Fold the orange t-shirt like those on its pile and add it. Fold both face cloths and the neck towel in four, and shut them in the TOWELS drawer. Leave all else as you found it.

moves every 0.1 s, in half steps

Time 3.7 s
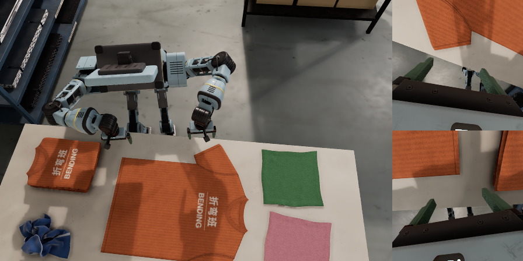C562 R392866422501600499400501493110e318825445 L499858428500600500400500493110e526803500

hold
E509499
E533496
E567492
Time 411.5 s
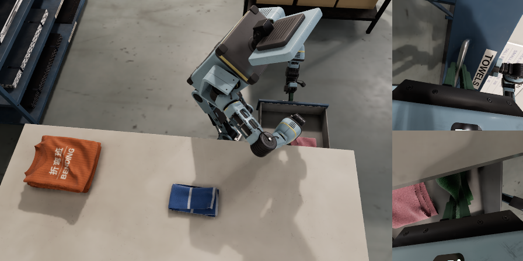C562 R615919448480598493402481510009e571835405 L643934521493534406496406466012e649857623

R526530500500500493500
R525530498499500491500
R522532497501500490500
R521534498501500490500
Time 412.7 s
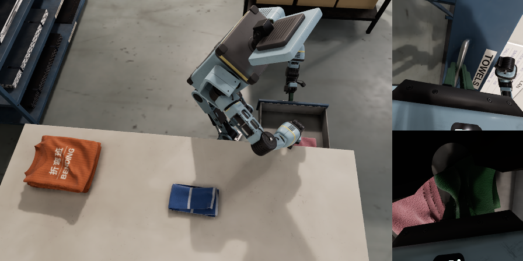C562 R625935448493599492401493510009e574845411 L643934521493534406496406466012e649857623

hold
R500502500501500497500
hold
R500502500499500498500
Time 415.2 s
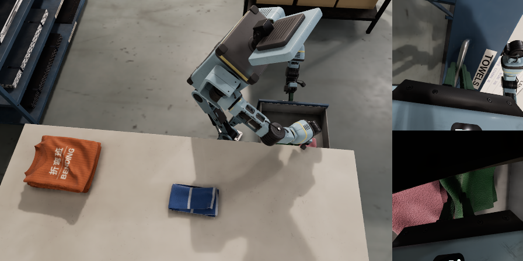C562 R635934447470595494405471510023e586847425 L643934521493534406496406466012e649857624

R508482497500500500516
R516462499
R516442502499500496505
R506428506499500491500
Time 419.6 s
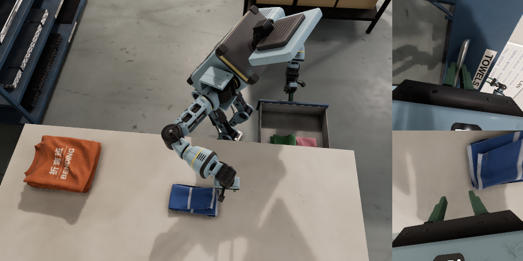C562 R528866359511599499401511509052e465822411 L643934521493534406496406466012e649857624

R424506486498500497500
R420510488499500496500e465512538
R420512488e474516536
R419512489501500497500e476516533
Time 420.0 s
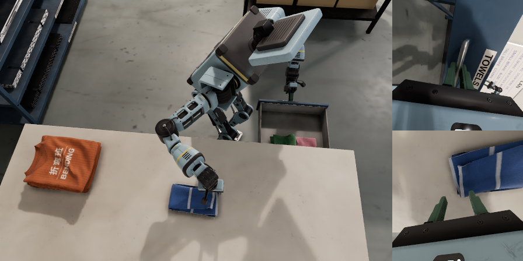C562 R511868356514599499401514508052e458825419 L643934521493534406496406466012e649857624

R417514490499500496500
R416516493499500496500
R415518494
R415518494498500497500e483510528
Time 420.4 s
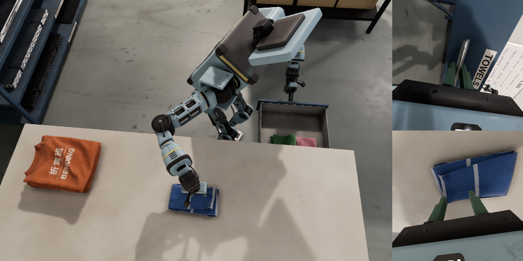C562 R492871354517599499402517508052e453826426 L643934521493534406496406466012e649857624

R413518495499500496500e486514526
R412518498499500496500e487508523
R419518501e488504522
R425518502499500498500e490504518
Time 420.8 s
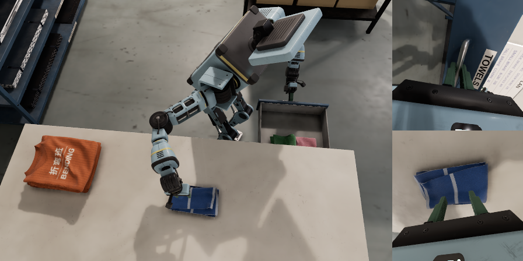C562 R474875354520598498402520508052e450829431 L643934521493534406496406466012e649857624

R439514502e495504511
R455510501499500498500e497506507
R474506500
hold
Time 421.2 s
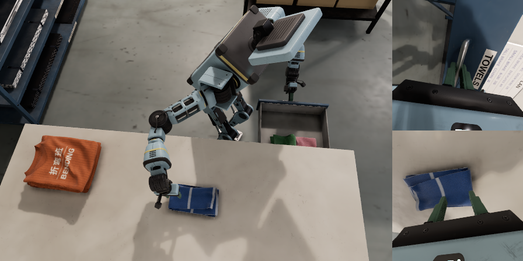C562 R463878354522598498403522508052e449830433 L643934521493534406496406466012e649857623

R498500501
R500500500
hold
R498502501
R498508504500502500500
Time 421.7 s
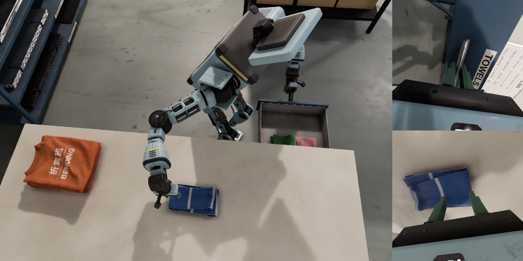C562 R463878355521598498403521508052e449830433 L643934521493534406496406466012e649857623

R496514508
R492520510502504499500
R491526511502506499500
R489530509500506500500
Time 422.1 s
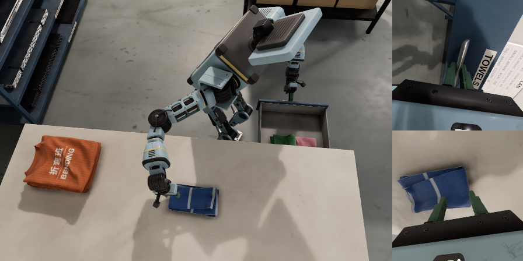C562 R462882357522598498403522511052e448831435 L643934521493534406496406466012e649857623

R491534508500506500500
R496534505
R499532503500502500500e501514502
R500530500e503516501
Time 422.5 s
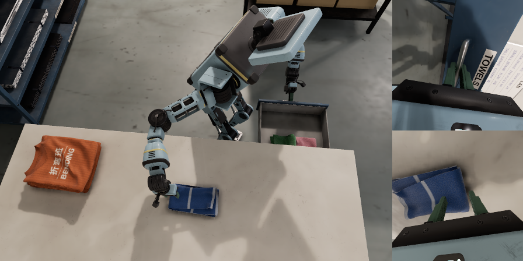C562 R460889358522598497403522514052e448833437 L643934521493534406496406466012e649857624

R500526500
R500518500
R500512500
hold
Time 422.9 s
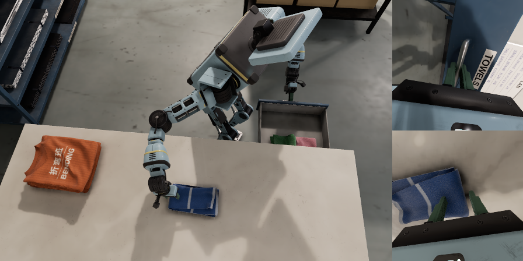C562 R460894358521598497403522514052e448835437 L643934521493534406496406466012e649857623

hold
hold
hold
R500504500
R501506502
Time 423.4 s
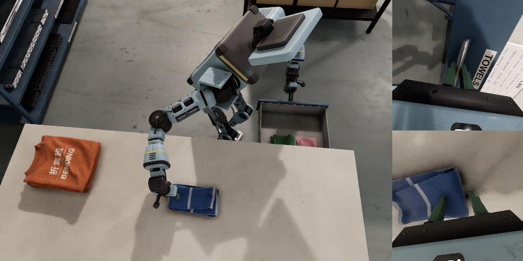C562 R460894358521598497403522514052e448835437 L643934521493534406496406466012e649857623

R503506501
R502506499
R502506499
R502506499
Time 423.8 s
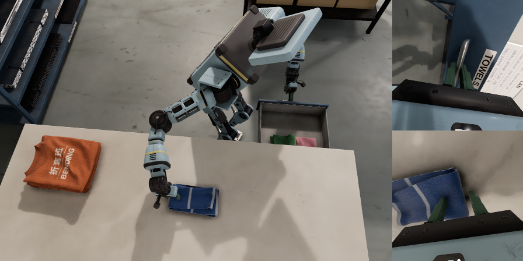C562 R461895358522598497403522514052e448835437 L643934521493534406496406466012e649857623

R502506499
R502506499
R503508501
hold
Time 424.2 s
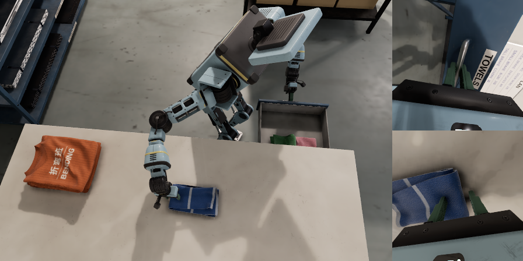C562 R461896358521598496403522514052e448835437 L643934521493534406496406466012e649857623

hold
R500506500502500499492
hold
hold
hold
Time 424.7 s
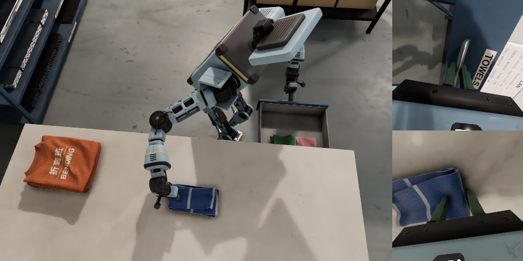C562 R461896358522597497403522514044e449835436 L643934521493534406496406466012e649857623

R500506500501500502492
hold
hold
hold
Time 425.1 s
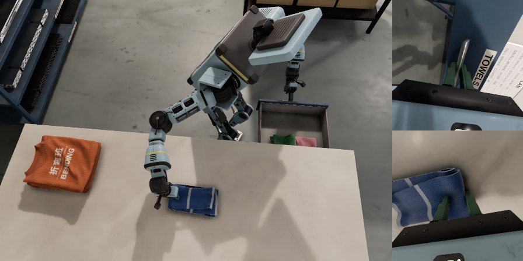C562 R461896358522598497403522514037e449835436 L643934521493534406496406466012e649857623

R498508501500502500490
R498508501500502500490
hold
hold
R494508502502500503490
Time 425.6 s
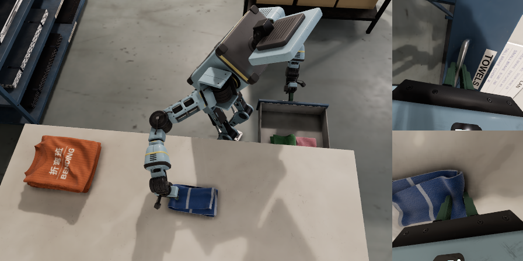C562 R462896357523597496404523514028e449836436 L643934521493534406496406466012e649857623

R494508502502500503490
R496508501499500503497
R499502498500500500500
hold
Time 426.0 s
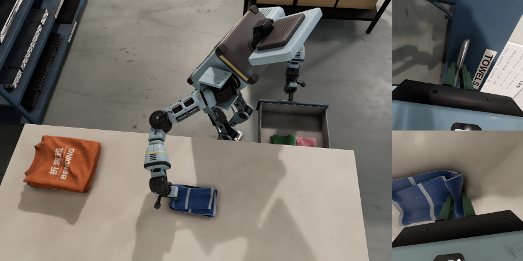C562 R462896357523597496404523514021e448835436 L643934521493534406496406466012e649857623

L499500498
hold
hold
R500504500501500502494
hold
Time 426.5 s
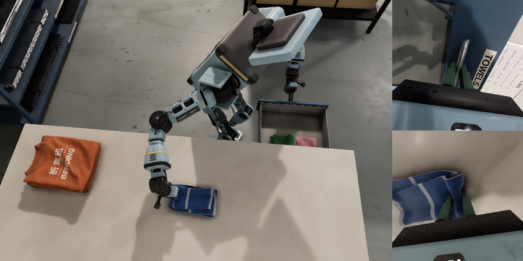C562 R462896357523597497404523514019e449835436 L643934521493534406496406466012e649857623

hold
R497506499
R497506499500500500494
hold
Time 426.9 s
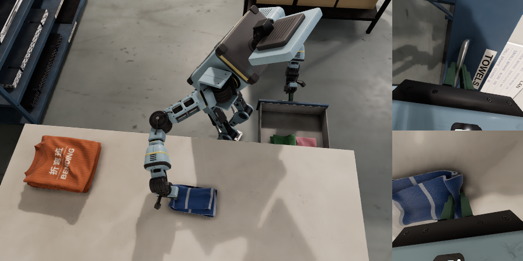C562 R462896357523597497404523514015e449835436 L643934521493534406496406466012e649857623

R497506499500500500493
R497508499501500502493
R497508499501500502494
R497506499501500502494
